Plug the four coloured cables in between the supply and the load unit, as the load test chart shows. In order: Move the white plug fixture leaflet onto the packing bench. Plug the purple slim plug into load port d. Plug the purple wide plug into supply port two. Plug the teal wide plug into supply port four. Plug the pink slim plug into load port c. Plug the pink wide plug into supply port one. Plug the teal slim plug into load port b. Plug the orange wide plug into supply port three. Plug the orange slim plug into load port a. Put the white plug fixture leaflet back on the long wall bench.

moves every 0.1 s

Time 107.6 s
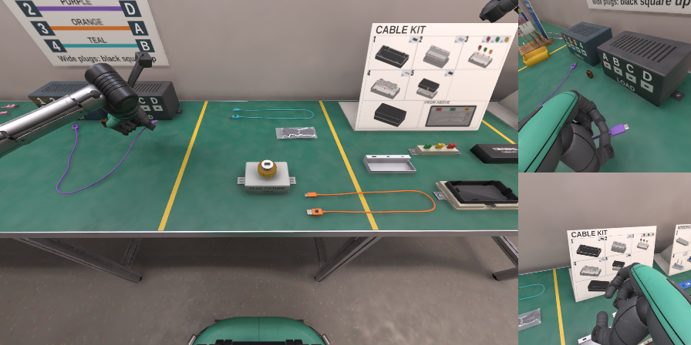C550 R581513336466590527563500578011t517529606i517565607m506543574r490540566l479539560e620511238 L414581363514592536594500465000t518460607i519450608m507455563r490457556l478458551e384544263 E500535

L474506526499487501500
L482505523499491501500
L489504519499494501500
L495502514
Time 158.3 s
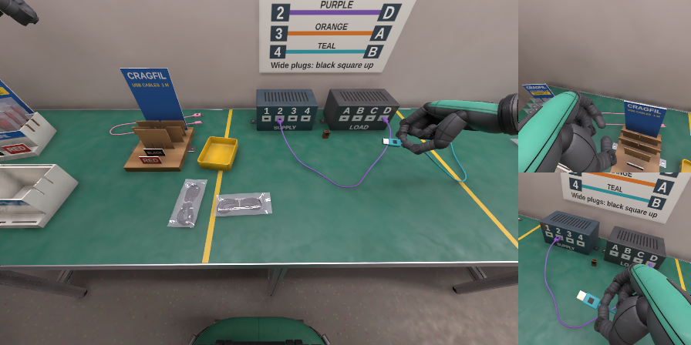C550 R571562320453588501501500600000t518538607i519550608m507546562r490543555l478542551e626532217 L414515336534590527562500422005t517468607i518439608m506456574r490460566l478461559e375526248 E500535

B500510500
B500509500
B500507500
B500505500
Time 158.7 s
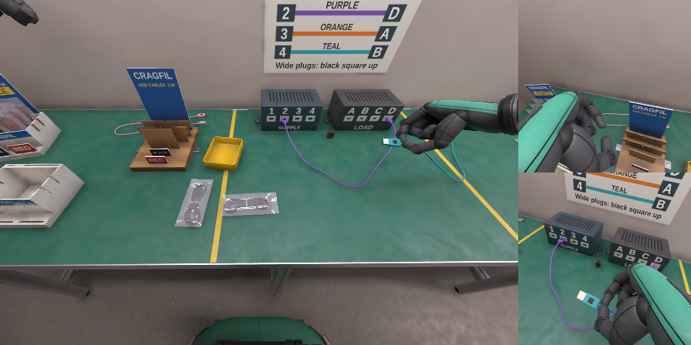C550 R571562320453588501501500600000t518538607i519550608m507546562r490543555l478542551e626532217 L414515336534590527562500422005t517468607i518439608m506456574r490460566l478461559e375526248 E500535

B500504500
hold
hold
B500501500
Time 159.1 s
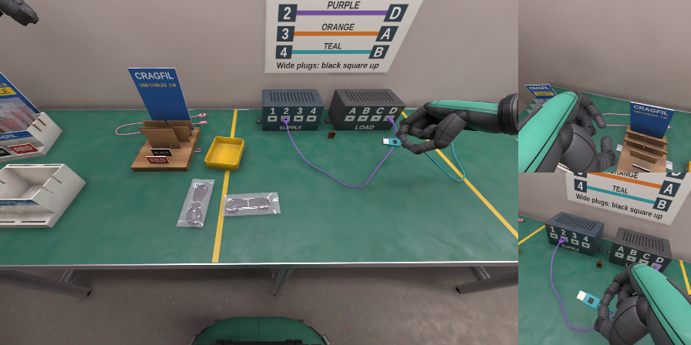C550 R571562320453588501501500600000t518538607i519550608m507546562r490543555l478542551e625532217 L414515336534590527562500422005t517468607i518439608m506456574r490460566l478461559e375526248 E500535

B500503500
B500505500
B500506500
B500508500
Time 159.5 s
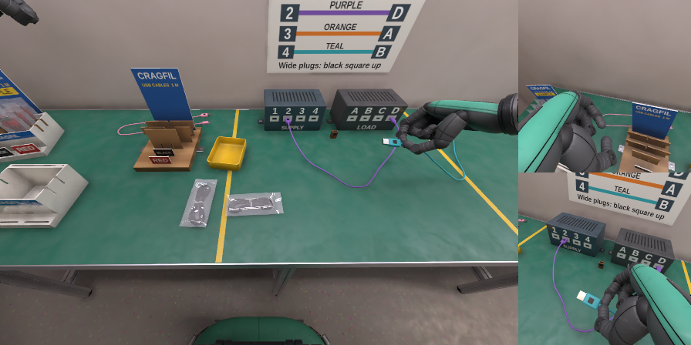C550 R571562320453588501501500600000t518538607i519550608m507546562r490543555l478542551e626532217 L414515336534590527562500422005t517468607i518439608m506456574r490460566l478461559e375526248 E500535

B500509500
B500510500
B500510500
B500510500
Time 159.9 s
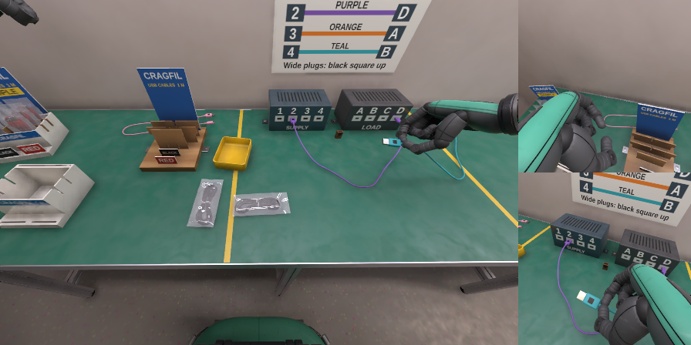C550 R571562320453588501501500600000t518538607i519550608m507546562r490543555l478542551e626532217 L414515336534590527562500422005t517468607i518439608m506456574r490460566l478461559e375526248 E500535

B500510500
B500510500
B500510500
B500509500
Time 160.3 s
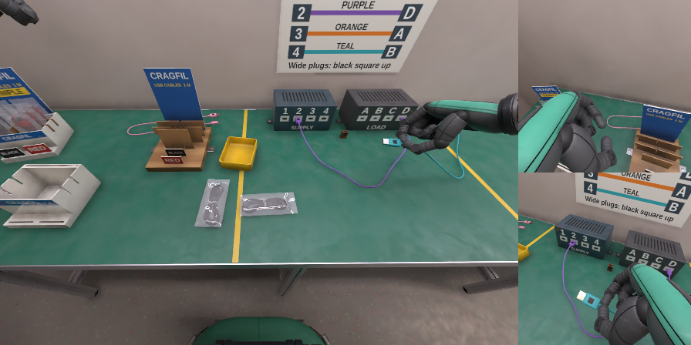C550 R571562320453588501501500600000t518538607i519550608m507546562r490543555l478542551e626532217 L414515336534590527562500422005t517468607i518439608m506456574r490460566l478461559e375526248 E500535

B500508500
B500507500
B500505500
B500503500
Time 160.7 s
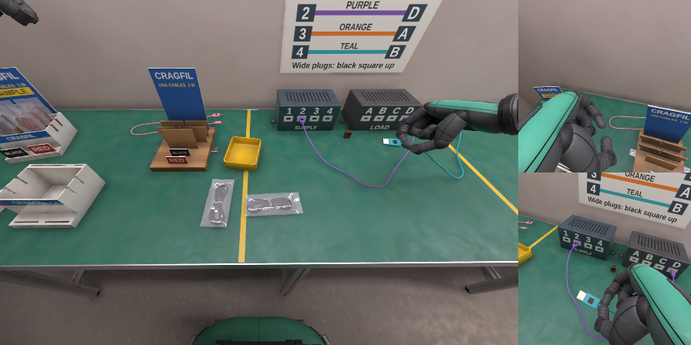C550 R571562320453588501501500600000t518538607i519550608m507546562r490543555l478542551e625532217 L414515336534590527562500422005t517468607i518439608m506456574r490460566l478461559e375526248 E500535

hold
B500502500
B500503500
B500505500
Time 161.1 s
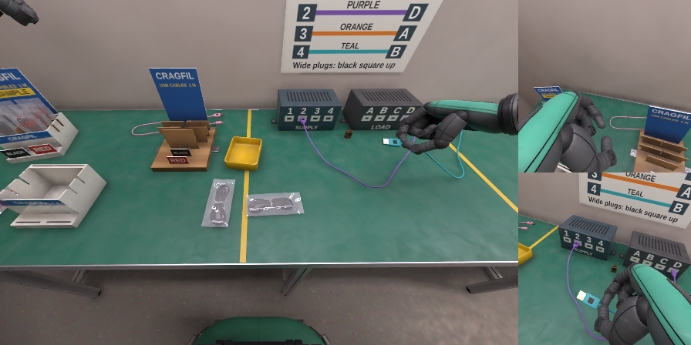C550 R571562320453588501501500600000t518538607i519550608m507546562r490543555l478542551e625532217 L414515336534590527562500422005t517468607i518439608m506456574r490460566l478461559e374526248 E500535

B500507500
B500510500
B500512500
B500513500
